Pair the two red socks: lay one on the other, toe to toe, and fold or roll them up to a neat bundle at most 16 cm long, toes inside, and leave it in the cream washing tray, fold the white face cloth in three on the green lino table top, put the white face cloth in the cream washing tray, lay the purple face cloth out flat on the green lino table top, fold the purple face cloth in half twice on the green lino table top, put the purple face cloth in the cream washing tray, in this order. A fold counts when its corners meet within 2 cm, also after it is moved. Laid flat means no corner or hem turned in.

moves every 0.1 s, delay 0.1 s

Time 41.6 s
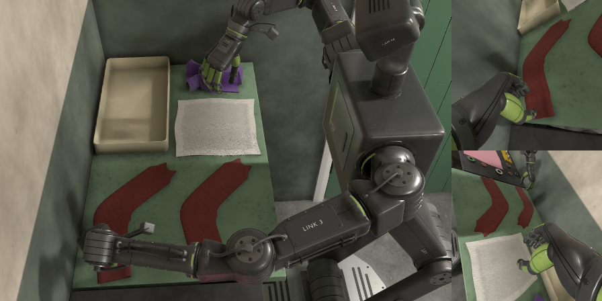C547 R495724521499600500431499428039t515520624i521575625m504574626r488575622l472577609e565692589 L426758405500600500546500411040t515481625i521426625m504426626r488425622l472423609e508705372

hold
hold
hold
L502498499
hold
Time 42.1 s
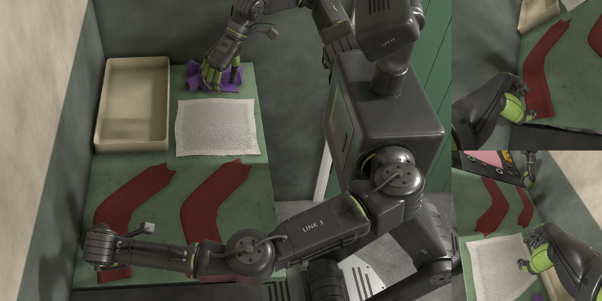C547 R495724521500600500431500428039t515520624i521575625m504574626r488575622l472577609e565692589 L426758405500600500546500411040t515481625i521426625m504426626r488425622l472423609e508705372

R502498498 L502498499
hold
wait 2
R501499500
R500499500499500500500
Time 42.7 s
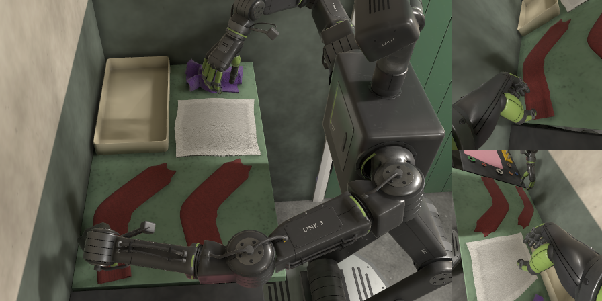C547 R496724521500600500431500428039t515520624i521575625m504574626r488575622l472577609e565692589 L426758405500600500546500411040t515481625i521426625m504426626r488425622l472423609e508705371

R499500501499501500500
R498501503499503500500
R497501505498504500500
R496501506497504500500
